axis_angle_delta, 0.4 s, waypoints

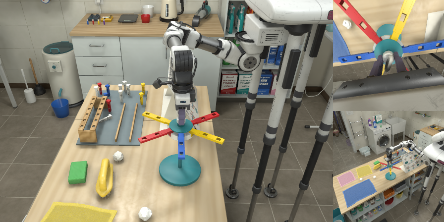R 586 399 1124, 0 0 -100, -3 -100 0, 31. Base. Camera 685 1244 1741, -5 -82 -57, -100 6 -1

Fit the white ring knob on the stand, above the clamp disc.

position: 0.0 0.0 -0.1; rotation: 0.00 0.00 -1.00 53.0; gripper: 0.0
base: 0.0 0.0 0.0
